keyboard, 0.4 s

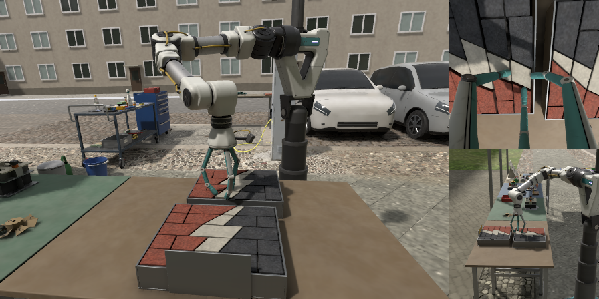R -12 336 681, 0 100 0, -62 0 -78, 45, tips 0 -40 199, 21 12 199, -20 12 199. Base. Camera 404, -1 28 96, 100 2 0

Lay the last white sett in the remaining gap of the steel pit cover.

> r29 z30 thumb 0 -9 1 index 16 10 0 middle -17 10 0
